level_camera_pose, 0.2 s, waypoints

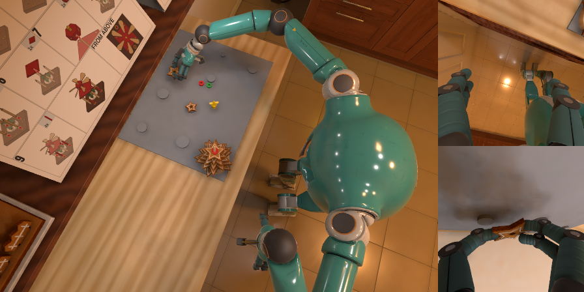R -187 1016 677, -60 76 -25, 23 -14 -96, 31, tips 0 -26 130, 12 24 131, -12 19 129. L 140 829 -37, -1 100 -1, 10 1 100, 126, tips 0 75 145, 12 -74 147, -12 -74 147. Base. Camera 1058, 2 95 31, 100 -2 0
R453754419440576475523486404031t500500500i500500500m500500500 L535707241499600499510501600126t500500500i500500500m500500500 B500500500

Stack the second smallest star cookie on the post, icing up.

R458749409440576476521486403015t500503499i500495498
